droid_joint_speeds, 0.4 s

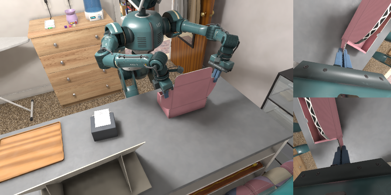R joints 97 28 -82 64 101 -96 -46, 573 -159 191, -2 21 -98, 99 -9 -4, 2. L joints 93 21 -73 57 91 -100 -42, 593 129 190, 0 -20 -98, -98 -17 3, 3. Torso joints 366. Base. Camera 1166 -550 805, -67 33 -66, 46 89 -3

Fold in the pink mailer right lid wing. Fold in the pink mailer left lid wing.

[0.00, 0.12, 0.00, 0.31, -0.07, 0.12, 0.59, 0.97, -0.04, 0.12, 0.02, 0.30, -0.05, 0.08, 0.50, 1.00, 0.000, 0.000, 0.000, 0.000]
